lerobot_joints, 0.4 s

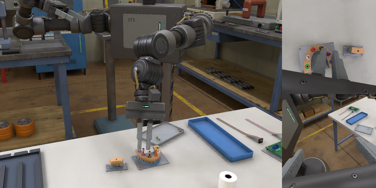R joints 76 64 -26 122 -65 51 -97, 378 -226 340, -8 90 -42, 99 13 10, 110. L joints 94 4 -104 35 -63 -8 138, 806 192 55, 50 10 -86, 27 -96 5, 13. Torso joints 606. Camera 1464 377 480, -89 -26 -37, -28 96 0
{"right_j1.pos": 75.6, "right_j2.pos": 63.8, "right_j3.pos": -26.4, "right_j4.pos": 122.5, "right_j5.pos": -65.0, "right_j6.pos": 50.9, "right_j7.pos": -97.1, "right_grip.pos": 100, "left_j1.pos": 94.2, "left_j2.pos": 4.5, "left_j3.pos": -103.7, "left_j4.pos": 34.8, "left_j5.pos": -62.9, "left_j6.pos": -7.6, "left_j7.pos": 138.3, "left_grip.pos": 12, "t1.pos": 606.5}

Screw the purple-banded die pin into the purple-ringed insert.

{"right_j1.pos": 75.7, "right_j2.pos": 63.7, "right_j3.pos": -26.4, "right_j4.pos": 122.5, "right_j5.pos": -65.0, "right_j6.pos": 50.9, "right_j7.pos": -97.0, "right_grip.pos": 100, "left_j1.pos": 93.7, "left_j2.pos": 5.3, "left_j3.pos": -101.4, "left_j4.pos": 35.9, "left_j5.pos": -63.2, "left_j6.pos": -9.8, "left_j7.pos": 143.2, "left_grip.pos": 12, "t1.pos": 606.5}
